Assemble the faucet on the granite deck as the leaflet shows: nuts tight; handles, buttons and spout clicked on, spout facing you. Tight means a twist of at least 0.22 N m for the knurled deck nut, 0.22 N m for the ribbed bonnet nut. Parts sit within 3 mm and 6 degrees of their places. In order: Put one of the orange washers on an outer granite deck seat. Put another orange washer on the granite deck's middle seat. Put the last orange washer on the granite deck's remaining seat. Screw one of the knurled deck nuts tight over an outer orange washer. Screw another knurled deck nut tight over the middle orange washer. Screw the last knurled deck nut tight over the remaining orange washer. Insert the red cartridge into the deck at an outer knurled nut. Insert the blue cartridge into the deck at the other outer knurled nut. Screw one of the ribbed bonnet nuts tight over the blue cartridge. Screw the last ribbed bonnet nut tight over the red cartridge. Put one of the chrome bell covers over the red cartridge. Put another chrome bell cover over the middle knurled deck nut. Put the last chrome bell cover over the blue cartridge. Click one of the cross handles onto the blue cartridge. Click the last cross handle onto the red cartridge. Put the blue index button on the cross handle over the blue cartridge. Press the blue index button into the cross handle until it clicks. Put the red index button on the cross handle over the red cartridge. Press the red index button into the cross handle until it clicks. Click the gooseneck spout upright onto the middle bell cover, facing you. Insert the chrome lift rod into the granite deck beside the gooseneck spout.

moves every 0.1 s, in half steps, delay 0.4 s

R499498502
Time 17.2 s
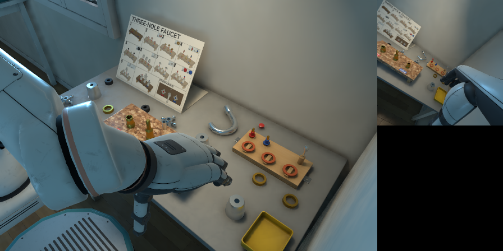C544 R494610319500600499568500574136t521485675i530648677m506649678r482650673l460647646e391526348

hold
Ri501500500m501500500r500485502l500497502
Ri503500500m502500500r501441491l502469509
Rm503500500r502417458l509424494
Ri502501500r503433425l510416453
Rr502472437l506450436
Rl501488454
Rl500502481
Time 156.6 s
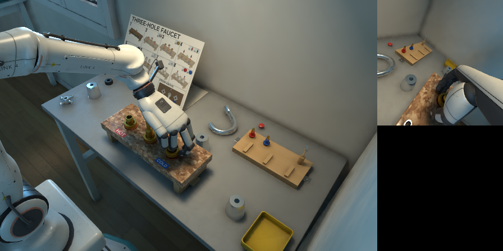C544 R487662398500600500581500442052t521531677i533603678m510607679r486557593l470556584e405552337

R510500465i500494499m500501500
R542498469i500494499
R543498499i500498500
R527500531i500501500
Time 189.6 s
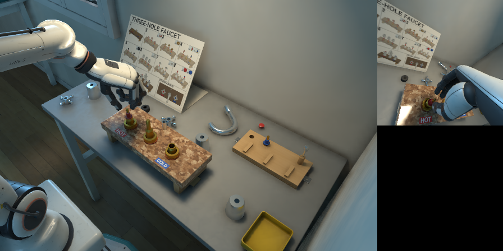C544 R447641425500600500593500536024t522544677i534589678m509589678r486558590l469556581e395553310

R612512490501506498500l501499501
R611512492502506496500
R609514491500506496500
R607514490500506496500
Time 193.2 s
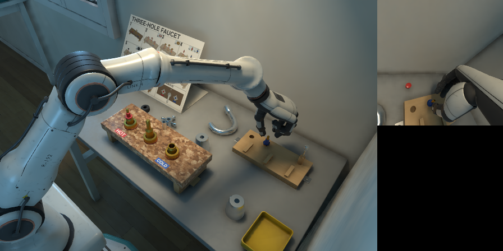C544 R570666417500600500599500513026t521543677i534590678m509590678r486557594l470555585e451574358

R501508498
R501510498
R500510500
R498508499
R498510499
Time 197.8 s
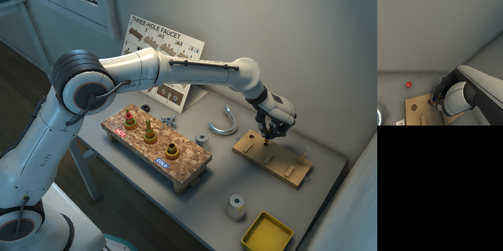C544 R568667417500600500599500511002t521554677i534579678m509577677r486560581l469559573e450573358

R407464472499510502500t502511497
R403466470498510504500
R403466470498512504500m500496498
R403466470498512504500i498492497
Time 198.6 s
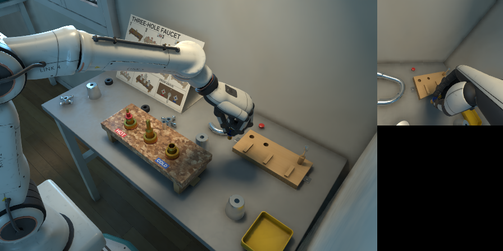C544 R531652406502600501600498496002t521555677i534579679m509577678r485561580l469559572e420555343

R405470471497512505500
R410472474497510505500
R420478477498508504500
R435486482498508504500
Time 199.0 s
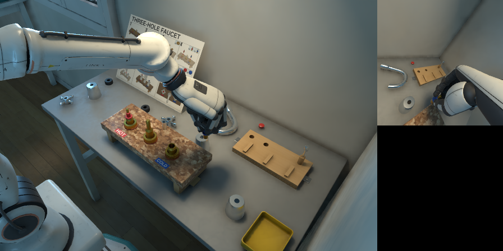C544 R510644399502600501599498488002t521555677i534579679m509577677r485561580l469559572e404551332

R457498488497506505500
R475510492
R490520497498502504500
R496522500t502509497i499494498m500498499r500501499
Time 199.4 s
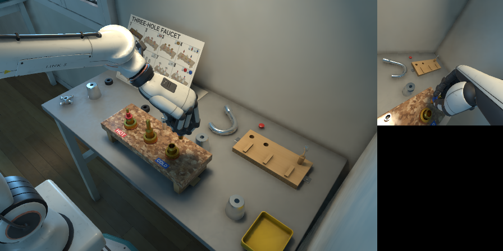C544 R491639394502600501598498481002t521555677i534579679m509577677r485561580l469559572e392552320

R500516500t502508497
hold
hold
R500500500r500500501
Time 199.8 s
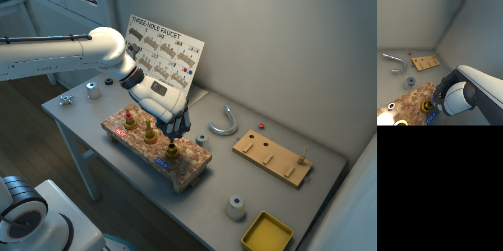C544 R487642392501600500598499478002t521555677i534579679m509577677r485561580l469559572e390553316

hold
hold
hold
hold
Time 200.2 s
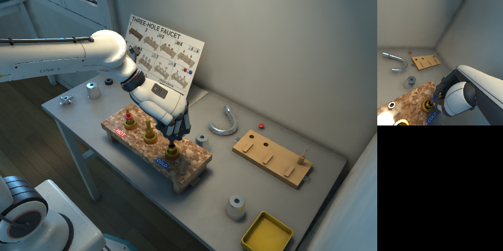C544 R487643392500600500598500478002t522554676i534579679m509577677r486561579l469559572e390552317

hold
R501500498
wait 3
R500502500
R498506499
R496510498
R498510499
R500510500
R501510498
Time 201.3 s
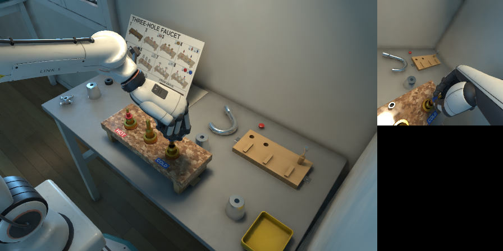C544 R487644392500600500598500478002t522554676i534579679m509577677r486561580l469559572e390552317

R499510497
R500510500
R500510500
R500510500
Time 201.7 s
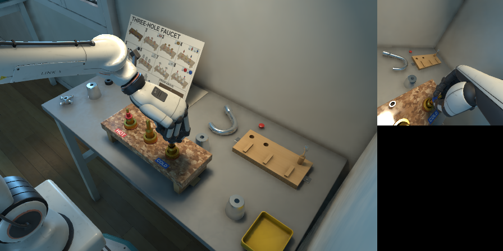C544 R486646392500600500598500478002t522554676i534579679m509577677r486561580l469559572e391552318

R499510497
R501510498
R500508500
R500506500
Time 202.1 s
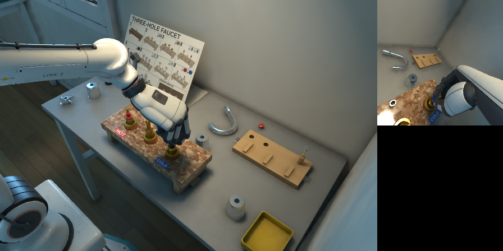C544 R486649392500600500598500478002t522554676i534579679m509577677r486561580l469559572e391552318

R500506500
hold
hold
Rt502507498i499495498
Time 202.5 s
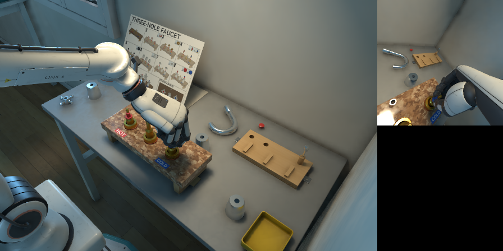C544 R486651392500600500598500478002t522554676i534579679m509577677r486561580l469559572e392552319

Rt501503500i499498500m500499500
Rt500499500i500501500m500501500
Rt500499500i500501500
Rt500498500i500502500m500502500
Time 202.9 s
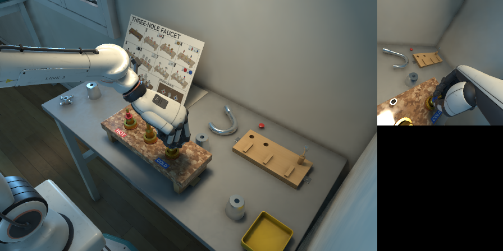C544 R486652393500600500598500478002t522554676i534579679m509577677r486561580l469559572e392552319

Rt500498500i500502500m500503500
R501498498t500495499i500506499m500507500r500499501l500499501
Rt500495499i499506499m500507500r500498506l501498505
Rt500497500i499504500r500499506l501499504
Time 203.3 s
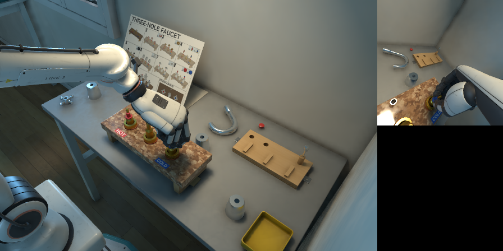C544 R486652393500600500598500478005t521552677i535580679m509577677r486561580l469559572e392552319

Rr500499504l501498508
R498484499r500500503
R498462499t500499500m500501501r500500503l501499506
R500438500500498500500t500493500i500506500m500507501r500500503
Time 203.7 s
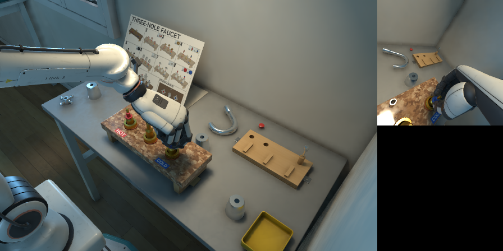C544 R486652392500600500598500478015t521548676i534585678m509584677r486560582l469558574e392552319

R500426500500494500500t500488500i500511500m500512500r500500503
R497432505500494500500t500488500i500512500m500512500
R494452513499494502500t500493500r500499502
R484476537499492502500
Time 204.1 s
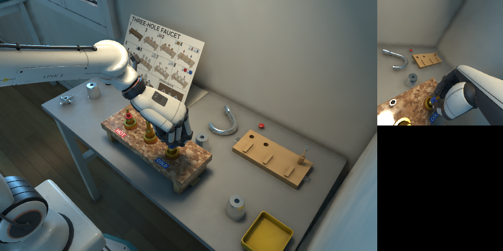C544 R486648392500600500598500478018t521547677i534587678m509586678r486559588l469556583e391552318

R474498563500490500500r500499502
R467516582500488500500r500499502
R461528592500486500500
R461534594502486501500
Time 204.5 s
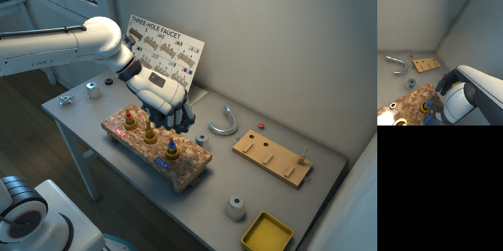C544 R486634394500600500598500482044t521534677i534599678m509599678r486559592l470556584e389553315

R461540594504486502500
R461540592504486502500
R460540592502486501500
R461540592502486501500
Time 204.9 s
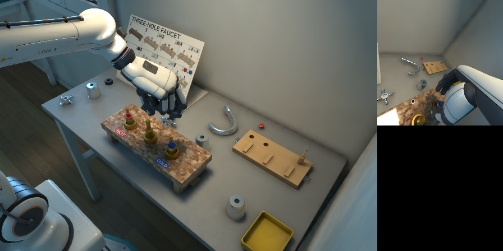C544 R479636410501600499600499490045t521533677i534600678m509600678r486557594l470556584e395552320

R461542592504484502500
R461544592504484502500
R461544590504486502500
R463546589504486502500
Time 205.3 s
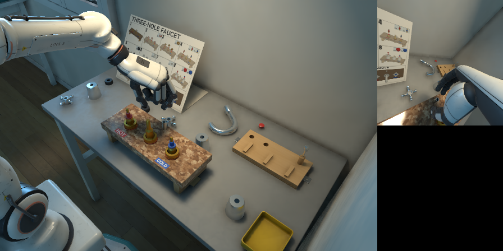C544 R470645431501600499600499501046t521533677i534600678m509600678r486557594l470556584e401551333

R464548587504486502500
R466554579502486501500
R474556563503488499500
R485558539504488500500
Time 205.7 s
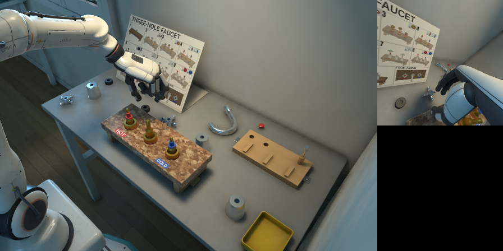C544 R461655451500600499599500512046t521533677i534600678m509600678r486557594l470556584e405554349

R494560517504490502500
R499552502504494502500
R501538498504496500500
R502520496
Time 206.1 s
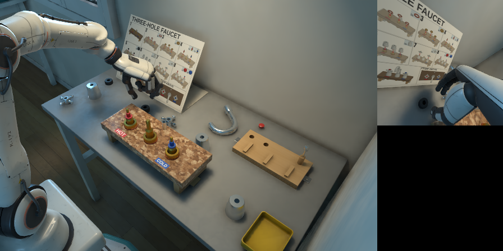C544 R453666468501600498598500521046t521533677i534600678m509600678r486557594l470556584e406559364

R502508496
R502502496
hold
hold
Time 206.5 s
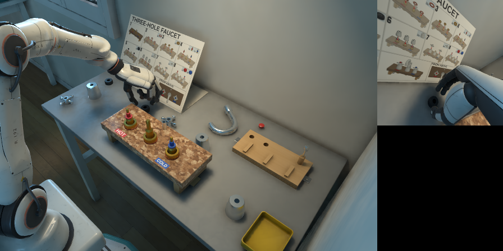C544 R452678471500600499596500527046t521533677i534600678m509600678r486557594l470556584e407562369

hold
hold
hold
R500496496
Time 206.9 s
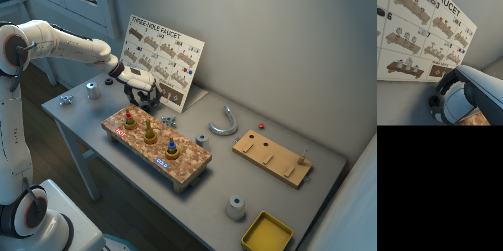C544 R452679471500600500596500527046t521533677i534600678m509600678r486557594l470556584e407562369

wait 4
R499504497
R500508496
R500510496
R501508498
R501510498
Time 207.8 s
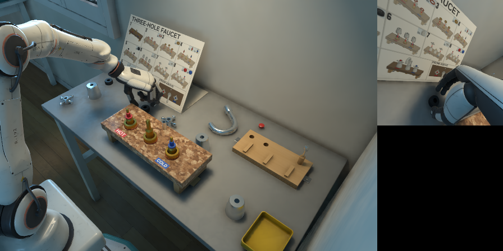C544 R452679471500600500596500527046t521533677i534600678m509600678r486557594l470556584e407562369

R501510498
R501510498
R501506498
R499504497
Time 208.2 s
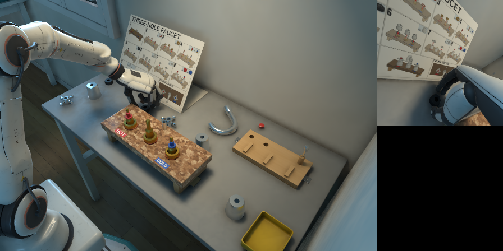C544 R452682471500600500596500527046t521533677i534600678m509600678r486557594l470556584e407562370

R499504497
R501506498
R501504498
R501498498
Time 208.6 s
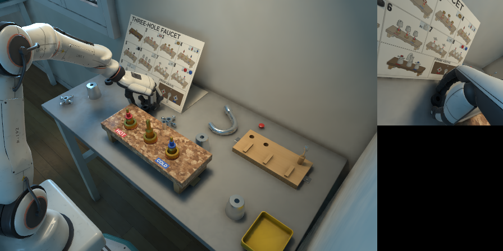C544 R452684471500600500596500527046t521533677i534600678m509600678r486557594l470556584e407563371

hold
hold
hold
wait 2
Rt501502500i500498500m500498500
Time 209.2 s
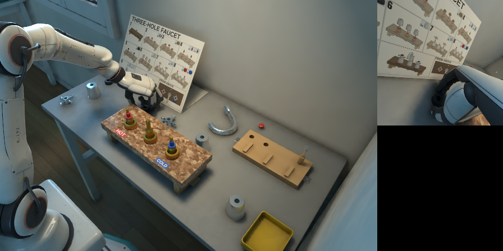C544 R452685471500600500596500527046t521533677i534600678m509600678r486557594l470556584e407563372

R500498496t500505500i500494500m500494500
Rt500505500i500494500
Rt500505500i500494500m500494500
R501498498t500504500i500494500m500494500
Rt500504500i500494500m500494500
Rt500500499i500498500m500494500
Rt500504499i500497499m500498499
Rt501510498i499496498m500498498r500500497l500500498
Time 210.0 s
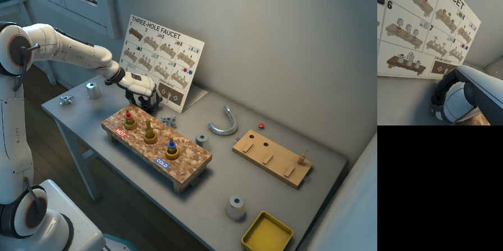C544 R452685470500600500596500527034t521538677i534593678m509594678r486557594l470556584e407563372

Rt501515497i499494498m499496497r500500496l501500496
Rr500500496l501501496
Ri499493498m500494498r500500496l501501496
Rr500500496l501501497
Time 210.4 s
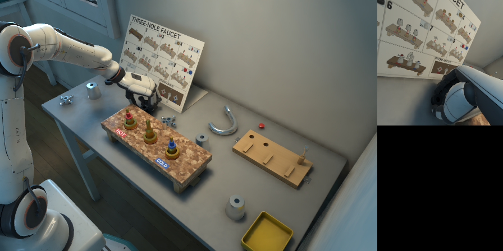C544 R452685470500600500596500527030t521538677i534590678m509588679r486557594l470556584e407563372

Rr500501496l500501497
Rr500501496l500501497
hold
R501484498r499501496l500501497
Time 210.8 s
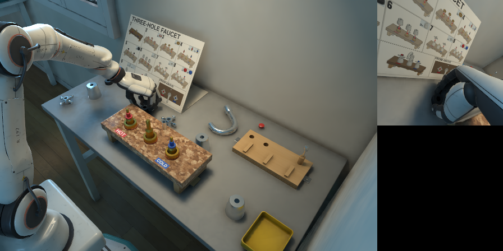C544 R452685470500600500596500527028t521540676i534590678m509589678r486557589l470557580e407563372

R501462498500498500500
R499434497500494500500
R500414496500490500500r500502498l500501498
R504406487500488500500
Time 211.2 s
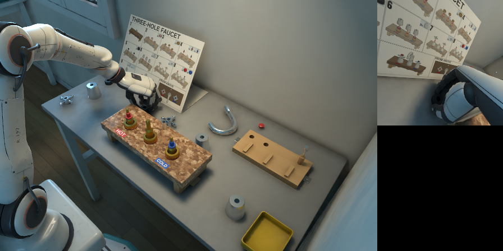C544 R452685470500600500596500527028t521540676i534589678m509589678r486558584l470558576e407563372

R511412472499488502500
R521422452499488502500
R528432434499488502500
R533440418500488500500
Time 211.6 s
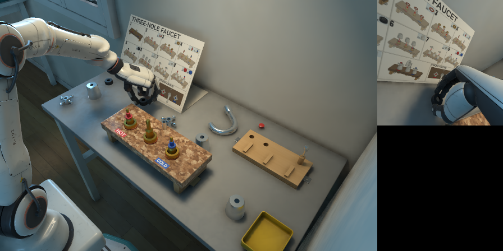C544 R452672471501600500595499531028t521540677i534589678m509589678r486559581l469559573e406559365

R537450411500488500500
R539458408500486500500
R540464408499486502500
R540466408497488501500
